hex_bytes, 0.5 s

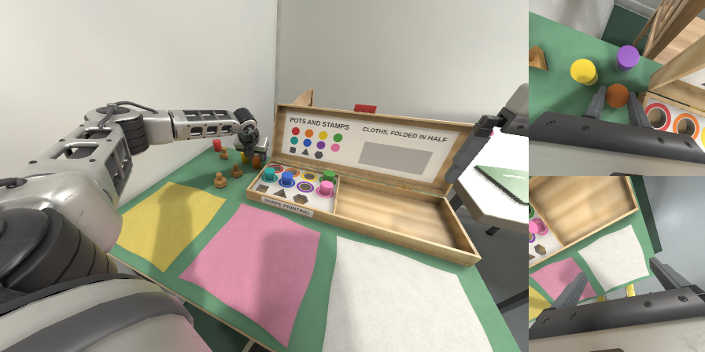R 332 153 180, 0 100 0, 81 0 -59, 110. L -32 355 610, 13 87 48, 96 0 -27, 37. Base. Head 36 36. Camera 402, 0 59 81, 100 0 0

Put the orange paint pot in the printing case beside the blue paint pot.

8008008008008008000008F580765A800800800B51800800800800800
